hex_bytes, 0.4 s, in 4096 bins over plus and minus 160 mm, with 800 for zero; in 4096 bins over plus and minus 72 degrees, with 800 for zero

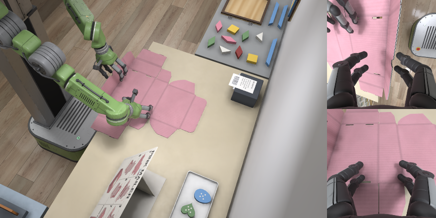R -83 1151 734, 27 75 61, 91 0 -41, 82, tips 18 -49 146, 18 49 147, -18 48 146, -18 -51 146. L -197 1104 877, 27 96 -11, -87 29 39, 65, tips 18 41 147, 18 -40 147, -18 -40 147, -18 40 147. Base. Camera 1179, 2 85 53, 100 -2 0

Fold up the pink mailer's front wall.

7FB8037FC80680A80658F80080080080080080080080080080080B80F8015A987B84F8027FF7A2800800800800800800800800800800800800800800800
